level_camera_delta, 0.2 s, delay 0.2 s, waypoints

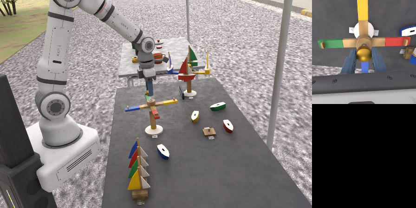R -73 519 1143, 0 100 0, 27 0 -96, 31. Base. Camera 737, -4 46 89, 100 9 0

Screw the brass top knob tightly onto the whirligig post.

R500519500500500499469
